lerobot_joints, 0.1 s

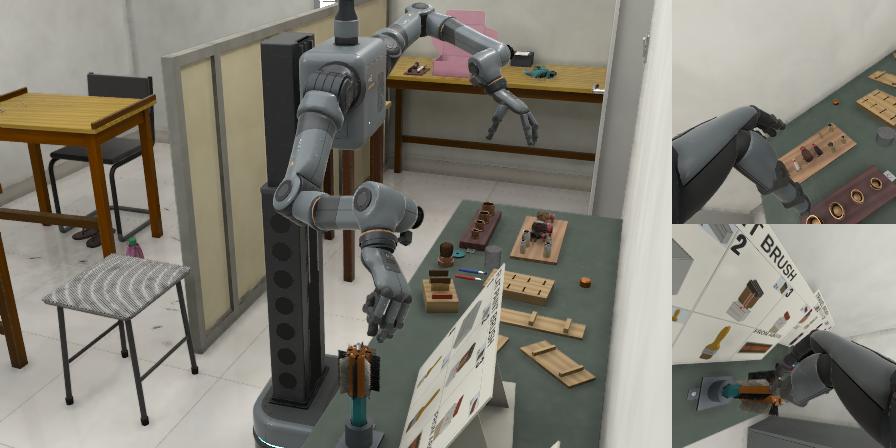R joints -5 48 37 83 13 -72 2, 330 -812 226, -30 -33 -90, 72 -69 1, 0, tips 23 35 124, 25 58 124, 6 44 75, -13 40 66. L joints 60 100 -63 126 -99 43 -137, 472 192 284, -3 -16 -99, -98 18 0, 96, tips 17 13 122, 29 -106 123, 6 -107 125, -18 -107 121. Torso joints 719. Base. Camera 583 -1856 885, -27 88 -39, 96 29 -1
{"right_j1.pos": -5.4, "right_j2.pos": 47.6, "right_j3.pos": 37.4, "right_j4.pos": 82.9, "right_j5.pos": 13.1, "right_j6.pos": -72.1, "right_j7.pos": 2.2, "right_grip.pos": 0, "right_thumb_x.pos": 23.0, "right_thumb_y.pos": 34.8, "right_thumb_z.pos": 123.7, "right_index_x.pos": 24.5, "right_index_y.pos": 58.2, "right_index_z.pos": 123.8, "right_middle_x.pos": 5.6, "right_middle_y.pos": 43.8, "right_middle_z.pos": 75.3, "right_ring_x.pos": -13.1, "right_ring_y.pos": 40.3, "right_ring_z.pos": 66.4, "left_j1.pos": 59.9, "left_j2.pos": 100.3, "left_j3.pos": -63.3, "left_j4.pos": 126.4, "left_j5.pos": -99.0, "left_j6.pos": 42.7, "left_j7.pos": -137.0, "left_grip.pos": 100, "left_thumb_x.pos": 16.9, "left_thumb_y.pos": 12.6, "left_thumb_z.pos": 122.0, "left_index_x.pos": 29.1, "left_index_y.pos": -106.0, "left_index_z.pos": 123.5, "left_middle_x.pos": 5.6, "left_middle_y.pos": -106.9, "left_middle_z.pos": 124.6, "left_ring_x.pos": -18.0, "left_ring_y.pos": -107.0, "left_ring_z.pos": 121.0, "t1.pos": 719.4, "forward.pos": 0.0, "left.pos": 0.0, "turn_left.pos": 0.0}

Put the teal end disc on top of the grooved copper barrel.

{"right_j1.pos": -5.4, "right_j2.pos": 47.7, "right_j3.pos": 37.3, "right_j4.pos": 82.8, "right_j5.pos": 13.1, "right_j6.pos": -72.1, "right_j7.pos": 2.2, "right_grip.pos": 30, "right_thumb_x.pos": 20.0, "right_thumb_y.pos": 10.8, "right_thumb_z.pos": 126.7, "right_index_x.pos": 27.5, "right_index_y.pos": 85.2, "right_index_z.pos": 127.8, "right_middle_x.pos": 5.6, "right_middle_y.pos": 43.7, "right_middle_z.pos": 75.7, "right_ring_x.pos": -13.1, "right_ring_y.pos": 40.3, "right_ring_z.pos": 66.3, "left_j1.pos": 59.9, "left_j2.pos": 100.3, "left_j3.pos": -63.3, "left_j4.pos": 126.4, "left_j5.pos": -99.0, "left_j6.pos": 42.7, "left_j7.pos": -137.0, "left_grip.pos": 100, "left_thumb_x.pos": 16.8, "left_thumb_y.pos": 12.6, "left_thumb_z.pos": 122.0, "left_index_x.pos": 29.1, "left_index_y.pos": -105.9, "left_index_z.pos": 123.5, "left_middle_x.pos": 5.6, "left_middle_y.pos": -106.9, "left_middle_z.pos": 124.6, "left_ring_x.pos": -18.0, "left_ring_y.pos": -107.0, "left_ring_z.pos": 121.0, "t1.pos": 719.4, "forward.pos": 0.0, "left.pos": 0.0, "turn_left.pos": 0.0}
